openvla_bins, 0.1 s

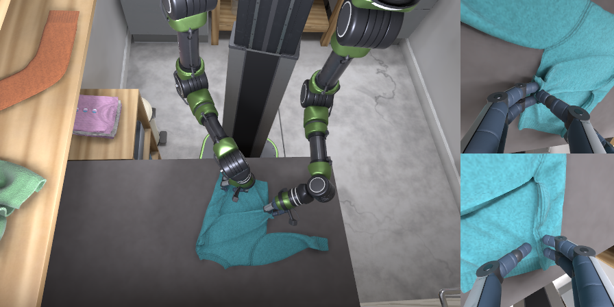R 4 132 1196, -32 34 88, -92 -34 -20, 17, tips 0 -18 145, 12 16 146, -12 16 147. L 153 212 1149, -31 44 84, -93 3 -36, 0, tips 0 6 144, 12 -7 146, -12 -7 146. Base. Camera 1186, 7 -42 -91

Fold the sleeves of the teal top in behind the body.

124 127 123 126 135 125 41 128 128 128 128 128 128 128 128 128 128 128 128 128 128 128 1 128 128 128 128 128 128 128 128 128 128 128 128
